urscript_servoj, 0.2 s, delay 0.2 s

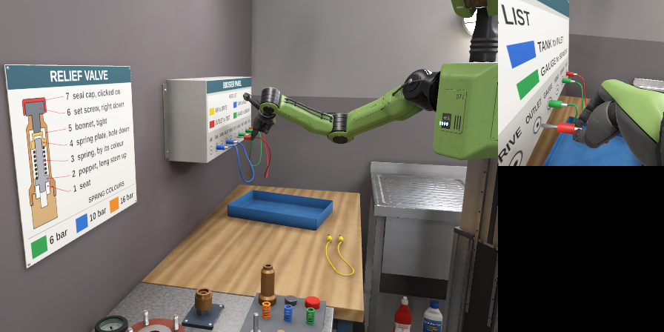R joints 24 59 90 -115 116, 426 -653 350, 28 -44 -85, -69 -71 14, 0, tips 13 36 124, 16 55 126, 7 45 65, -10 42 58. Torso joints 847. Base. Camera 1008 879 599, -34 -92 -22, -94 34 1
servoj([0.4191, 1.0282, 1.5759, -2.0051, 2.0282])
rq_move(255)
set_thumb([0.013, 0.036, 0.124])
set_index([0.016, 0.055, 0.126])
set_middle([0.007, 0.045, 0.065])
set_ring([-0.010, 0.042, 0.058])
set_torso([0.847])
set_base([0.000, 0.000, 0.0000])

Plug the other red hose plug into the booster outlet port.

servoj([0.4735, 1.0093, 1.5157, -1.9749, 2.0115])
set_thumb([0.014, 0.043, 0.122])
set_index([0.017, 0.047, 0.124])
set_base([0.000, 0.000, 0.0001])
